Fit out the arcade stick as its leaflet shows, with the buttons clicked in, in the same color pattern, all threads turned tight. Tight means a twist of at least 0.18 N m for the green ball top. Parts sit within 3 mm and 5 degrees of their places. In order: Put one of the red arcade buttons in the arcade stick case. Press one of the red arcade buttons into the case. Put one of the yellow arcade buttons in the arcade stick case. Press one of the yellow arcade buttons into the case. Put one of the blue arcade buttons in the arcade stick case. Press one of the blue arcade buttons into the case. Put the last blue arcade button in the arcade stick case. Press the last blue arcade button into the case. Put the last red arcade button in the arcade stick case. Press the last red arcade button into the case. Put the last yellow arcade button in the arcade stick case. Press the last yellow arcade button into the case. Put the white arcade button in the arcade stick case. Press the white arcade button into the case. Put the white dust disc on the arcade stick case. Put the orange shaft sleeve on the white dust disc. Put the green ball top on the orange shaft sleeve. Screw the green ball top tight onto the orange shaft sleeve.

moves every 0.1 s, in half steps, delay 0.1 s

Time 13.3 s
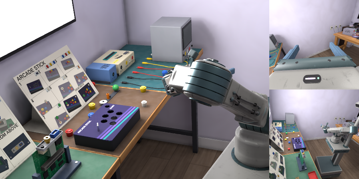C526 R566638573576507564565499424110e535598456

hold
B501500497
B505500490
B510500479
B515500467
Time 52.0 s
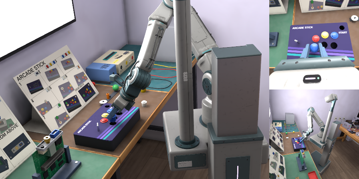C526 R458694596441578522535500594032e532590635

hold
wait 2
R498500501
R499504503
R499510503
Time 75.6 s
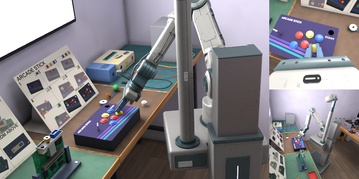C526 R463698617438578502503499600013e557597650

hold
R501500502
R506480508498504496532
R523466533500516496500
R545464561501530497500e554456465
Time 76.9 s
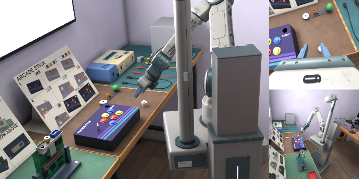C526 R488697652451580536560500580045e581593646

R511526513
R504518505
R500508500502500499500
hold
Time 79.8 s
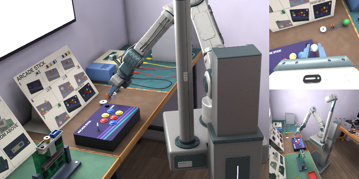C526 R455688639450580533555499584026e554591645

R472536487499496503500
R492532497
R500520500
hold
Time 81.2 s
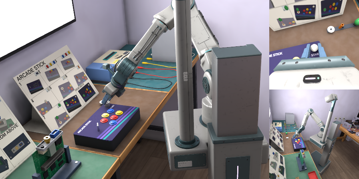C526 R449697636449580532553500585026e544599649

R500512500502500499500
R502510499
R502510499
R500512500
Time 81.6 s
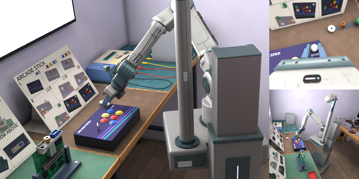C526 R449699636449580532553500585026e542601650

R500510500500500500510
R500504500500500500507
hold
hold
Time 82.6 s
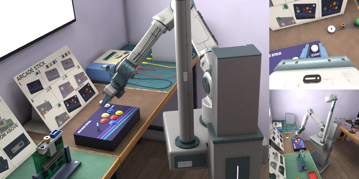C526 R448697636449580532553500585033e543600649

hold
R500502500500500500476
hold
R500500500
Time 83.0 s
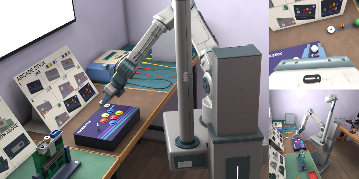C526 R448697636449580532553500585010e543599649

hold
R502500499
R500510500
R500518500
R500520500
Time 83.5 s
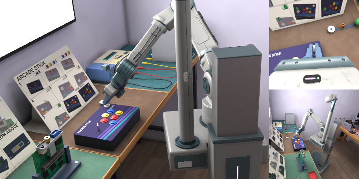C526 R448698636449580532553500585008e543601650

R503520501
R500520500
hold
hold
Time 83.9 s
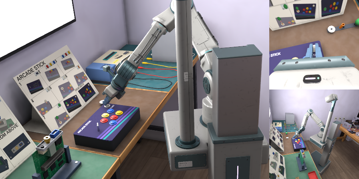C526 R448698636448579533553499585008e542601650

R501500502
R499482512496500497540
R491476542497498499540e523486498
R482482573500494500539e526502512
R475508601501490502500
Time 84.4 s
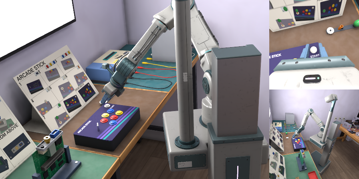C526 R448696639448579532552500585047e545599649

R472526609501490502500
R474532603501490502500
R477530591501492502500e500542527
R484530563
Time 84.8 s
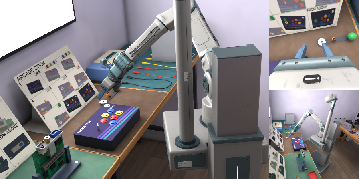C526 R441700662446579528546500589056e547607655

R493530537501498502500
R498524514
R500518504
hold
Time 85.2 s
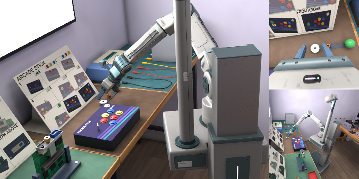C526 R440705669444578528545500590056e546611658

hold
hold
R500516500
R498530501
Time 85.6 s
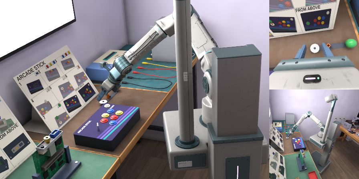C526 R440707669444578528545500589056e546613658

R498536501
R498526501
R500514500
R500504500501498502476
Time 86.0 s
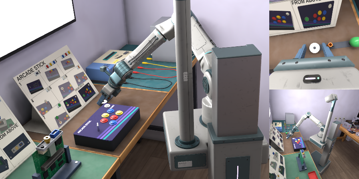C526 R439713670444578528545500589056e545617660

R500502500
R502502499500500500500
hold
hold
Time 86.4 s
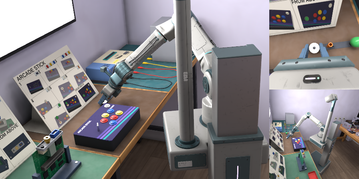C526 R440713670444578528544500590037e545617660

R500480500500500500494
R499454494e508466485
R500428471500498500500
R505422445500494500500
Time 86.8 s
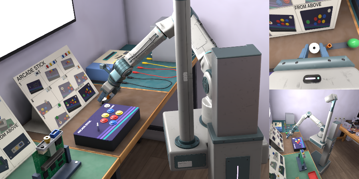C526 R439707669444578528544500590037e546614659

R503434410500490500500
R505456385500488500500e500454471
R504470369500486500500e491468477
R506474369499486498500e486472476
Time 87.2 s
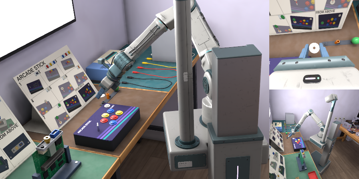C526 R440695650442578524538500593037e547602652

R505474367499486498500e480472472
R505474367500486500500
R505474367498486501500
R505474367498486501500e466474465
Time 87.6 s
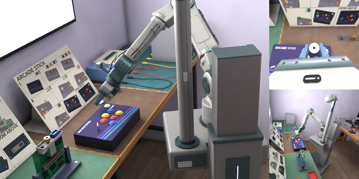C526 R442689619440578518528500596037e542595645

R503474368500486500500e460478464
R504476369500486500500e457480461
R506482378500486500500e455484462
R506492393499488498500e455492466
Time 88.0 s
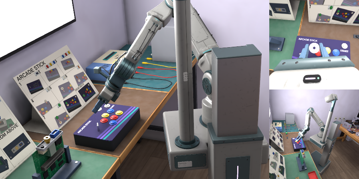C526 R443685596438578512519500598037e535592639

R502514426499492498500
R501530460500494500500
R502532486
R502520495
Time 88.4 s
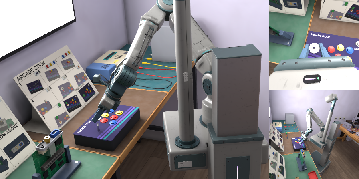C526 R443689583438578509514500599037e525594635

R500510500
hold
hold
hold
R500500500
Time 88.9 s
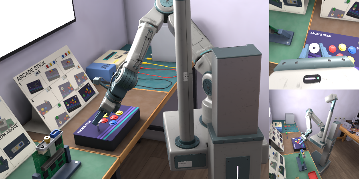C526 R443690583438578509514500599037e524595635

R499504503
R499508503
R499510503
R500510500
R502512499
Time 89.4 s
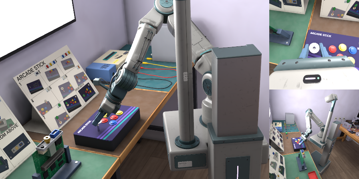C526 R443691583438578509514500599037e523596636

R502512499
R500512500
R500510500
R500510500
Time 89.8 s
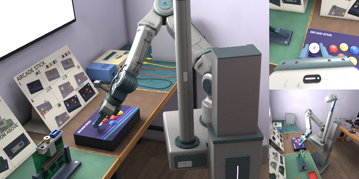C526 R443694583438578509514500599037e522598636

R502512499
R502512499
R500514500
R500512500
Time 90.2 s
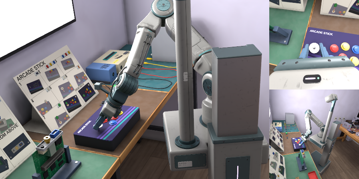C526 R443696583438578509514500599037e520600637

R500510500
R500510500
R500512500
R501512502
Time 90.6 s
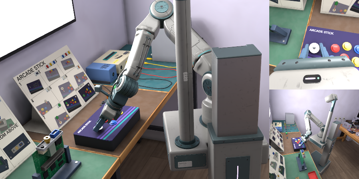C526 R443699583438578509514500599037e519602637

R501510502500500500511
hold
hold
hold
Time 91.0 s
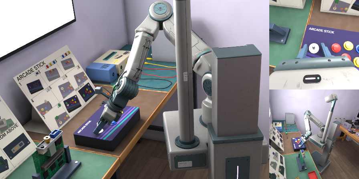C526 R443700583438578509514500599048e518603638

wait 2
R500474500e514484498
R500444500e534458488
R502410508500502500500e562428477
R501392521500504500479e584416471
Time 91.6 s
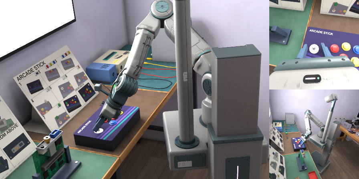C526 R443695583438578509514500599048e521599637

R500392555500506500500e599424479
R501412590500510500500e600448496
R501456622498514501500e582482518
R503498636498516501500e558508534
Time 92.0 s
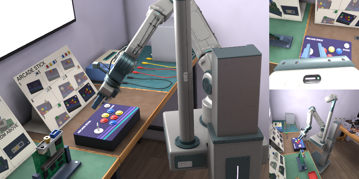C526 R444674596439578512519500598027e543584634

R504526642500516500500e541526545
R504536642502516499500e531534545
R503540640500516500500e526538545
R503540640500516500500e523538542
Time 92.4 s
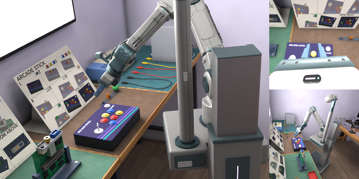C526 R444677621440578518529500596027e549588641

R505538640500516500500e519540540
R504538638503518501500e516542539
R504540638501518502500e511544537
R503540636500516500500e507546534
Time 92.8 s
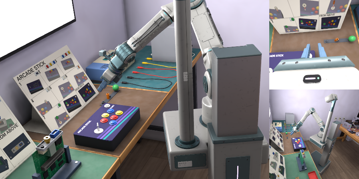C526 R444686653443578526541500591027e554599651

R505538631500516500500e505548533
R503540618502514499500e499548531
R502544583503510501500
R502548546
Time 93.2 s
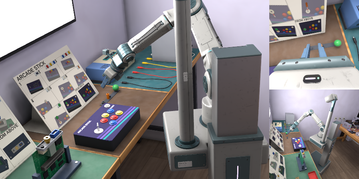C526 R445695678446578531550500587027e554608658

R502538517500502500500
R500522504
R499508498
hold
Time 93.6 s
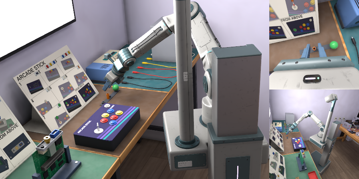C526 R445702682446578532551500586027e553612659

hold
hold
R499520498
R498540496
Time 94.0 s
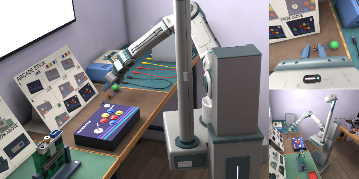C526 R445703682446578532551500586027e553613660

R499548498
R500536500
R500520500
R500508500500500500483e503514505
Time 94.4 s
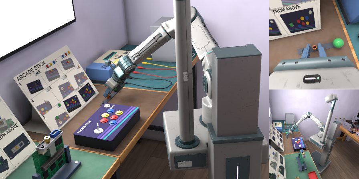C526 R445710682446578532551500586027e551617662

R500502500e504510505
Re504506503
R500502500
R500502500500500500496
hold
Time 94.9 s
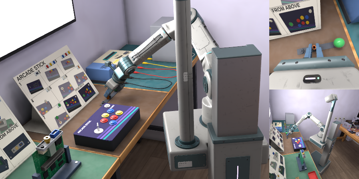C526 R445711682446578532551500586013e552619662

hold
R500480500
R500454496
R501428475500498500500
R499420447500494500500
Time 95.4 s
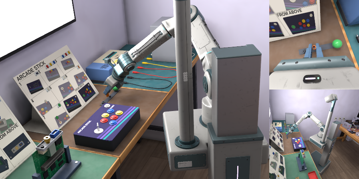C526 R445705681446578532551500586013e552616661

R496432413500490500500e509442469
R497452386500486500500e503456474
R499470372500486500500e495464476
R497474368500484500500e488466475
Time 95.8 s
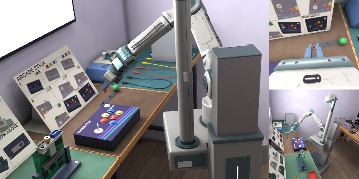C526 R444692659444578528544500590013e553602654

R496476367500484500500e483468473
R497474368498484501500e478470473
R497474368498486501500e475472472
R497474368500484500500e468474471
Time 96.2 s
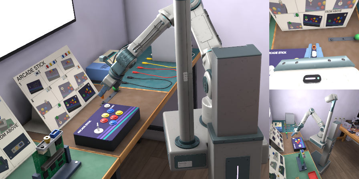C526 R444687636441578522535500594013e550597649

R497476368499484498500e464476466
R499474368499484498500e460474464
R499476368500486500500e455478462
R498476370500484500500e452480461
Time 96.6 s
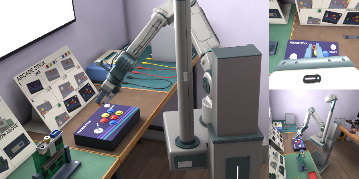C526 R444682606439578515523500597013e541591641

R498484379500486500500e451486463
R498496394500488500500
R499516428500492500500
R500532462498494501500
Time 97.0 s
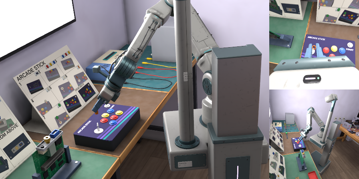C526 R443680586438578510516499599013e533589635

R501532488
R501520497
R501508497
hold
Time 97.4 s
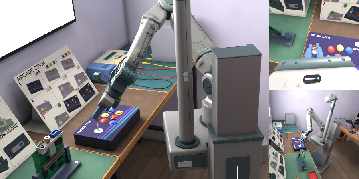C526 R443685583438578509514500599013e527593635

hold
hold
R501502502
R501506502
R503508501
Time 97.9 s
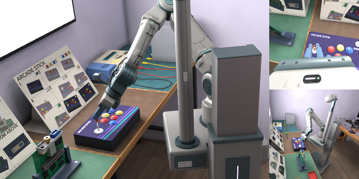C526 R444686583438578509514500599013e527593635

R502510499
R502512499
R500512500
R500510500
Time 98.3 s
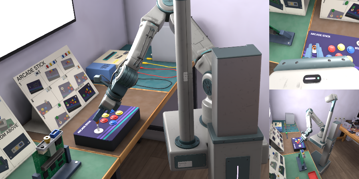C526 R444688583438578509514500599013e526594636

R500510500
R502512499
R500512500
R500510500
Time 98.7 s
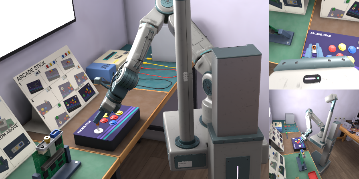C526 R444691583438578509514500599013e524596637

R500510500
R502510499
R502512499502500499500
R500512500
